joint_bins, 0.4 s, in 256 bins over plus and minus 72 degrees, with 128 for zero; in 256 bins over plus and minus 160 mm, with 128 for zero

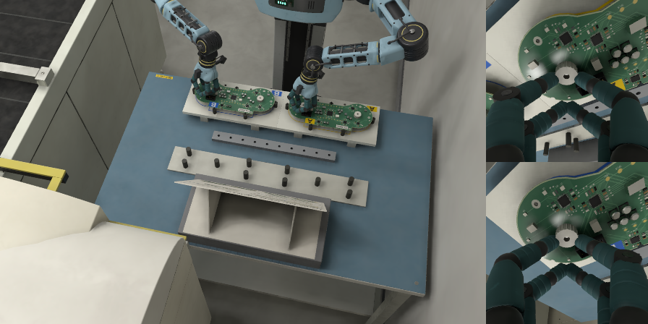R joints 61 74 -77 131 61 -84 1, 396 -280 79, 19 -12 -97, 53 85 0, 16, tips 18 -16 130, 19 16 130, -19 4 127, -19 -6 127. L joints 94 40 -110 125 71 -66 -32, 394 77 79, 19 -12 -97, 53 85 0, 16, tips 20 16 130, 19 -17 131, -19 -5 127, -19 6 127. Torso joints 738. Base. Camera 1472 163 1526, -49 -14 -86, -23 97 -3

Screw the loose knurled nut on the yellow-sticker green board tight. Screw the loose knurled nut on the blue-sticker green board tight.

128 128 128 128 128 128 128 31 128 109 136 128 155 144 128 147 139 128 109 139 128 128 128 129 128 128 128 34 129 147 136 128 100 143 128 110 139 128 145 138 128 128 128 128
